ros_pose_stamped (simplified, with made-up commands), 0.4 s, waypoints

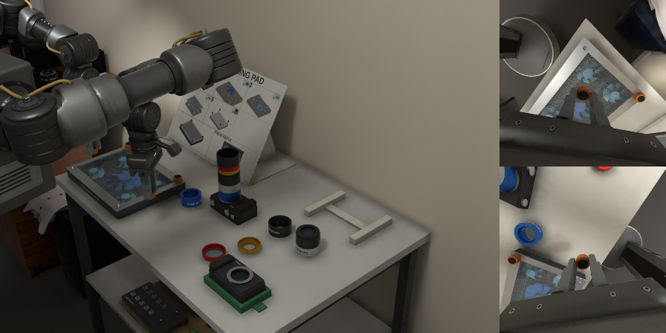R 406 -126 112, 0 0 -100, -88 -48 0, 24. L 468 175 111, 0 0 -100, 96 27 0, 24. Base. Camera -430 -1158 929, 66 56 -50, 63 -77 -3
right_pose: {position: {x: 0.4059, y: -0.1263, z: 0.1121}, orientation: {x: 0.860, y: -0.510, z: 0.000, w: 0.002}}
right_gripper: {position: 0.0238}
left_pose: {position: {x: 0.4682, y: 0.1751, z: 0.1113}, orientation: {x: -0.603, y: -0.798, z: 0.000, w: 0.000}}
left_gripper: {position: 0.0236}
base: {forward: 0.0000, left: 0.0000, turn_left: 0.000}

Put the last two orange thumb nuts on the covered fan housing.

right_pose: {position: {x: 0.3911, y: -0.0526, z: 0.1065}, orientation: {x: 0.990, y: -0.141, z: -0.001, w: -0.003}}
right_gripper: {position: 0.0000}
left_pose: {position: {x: 0.4480, y: 0.2175, z: 0.1062}, orientation: {x: -0.260, y: -0.966, z: 0.001, w: -0.001}}
left_gripper: {position: 0.0000}
